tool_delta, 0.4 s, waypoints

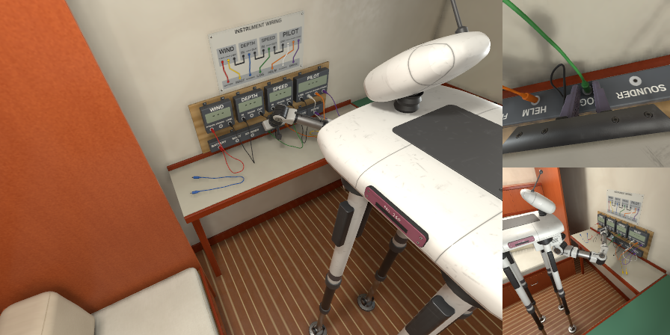R 7 831 1171, -26 79 56, -90 0 -43, 25. Base. Camera 1705, -7 68 73, 99 11 0

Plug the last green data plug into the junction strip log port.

R522500452500500500500 B500500500
